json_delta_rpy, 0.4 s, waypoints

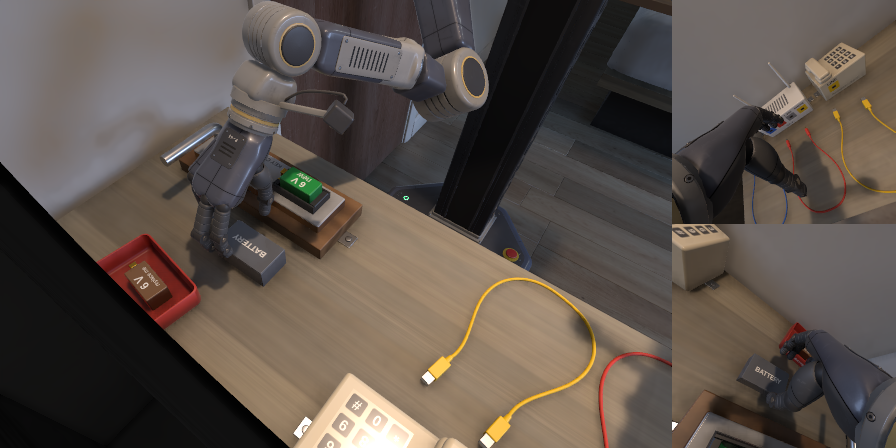R 611 -147 839, 0 0 -100, 100 -1 0, 64, tips 15 7 124, 24 86 125, 6 86 125, -10 40 66, -21 39 60. L 506 353 985, 0 0 -100, -100 0 0, 96, tips 15 12 123, 21 -106 124, 4 -106 125, -13 -107 122, -28 -104 102. Base. Camera 825 138 1288, -51 -33 -79, -59 81 4

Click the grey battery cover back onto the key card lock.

{"right": {"position": {"x": -1.3, "y": 0.3, "z": -48.3}, "rotation": {"roll": -0.1, "pitch": 0.1, "yaw": 0.5}, "thumb": {"thumb_x": 0.1, "thumb_y": 0.1, "thumb_z": 0.0}, "index": {"index_x": 0.0, "index_y": 0.2, "index_z": 0.0}, "ring": {"ring_x": 0.0, "ring_y": 0.0, "ring_z": 0.2}, "little": {"little_x": 0.2, "little_y": 0.0, "little_z": 0.0}}, "left": {"position": {"x": 0.1, "y": -0.1, "z": 0.0}, "rotation": {"roll": 0.0, "pitch": -0.1, "yaw": 0.0}}, "base": {"forward": -0.2, "left": 0.1, "turn_left": 0.0}}
